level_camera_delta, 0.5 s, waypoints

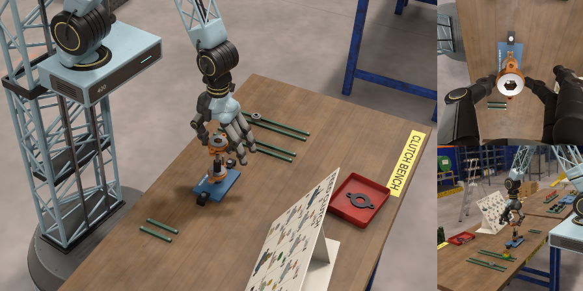R 14 1095 1302, 1 100 -1, 89 -2 -46, 52, tips 0 -38 176, 30 95 176, 0 37 178, -30 95 176. Base. Camera 1256, 1 65 76, 100 -1 0

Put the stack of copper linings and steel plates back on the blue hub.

R498536499500503500485t500515496i500499500m500477494r500500500 B500500500
